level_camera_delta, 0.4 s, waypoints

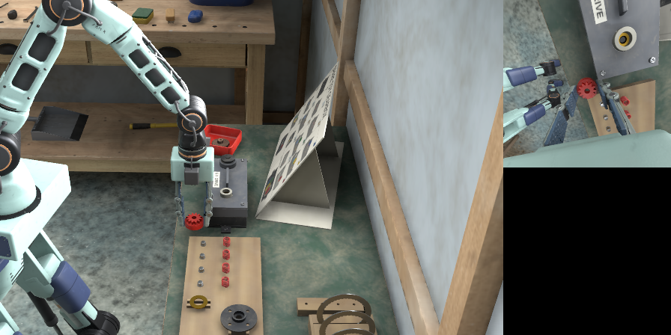R -112 999 1266, 0 100 0, 100 0 1, 45. Base. Camera 1051, 1 56 83, 100 -3 0

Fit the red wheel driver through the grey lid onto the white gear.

R530440530500500501490 B500500500
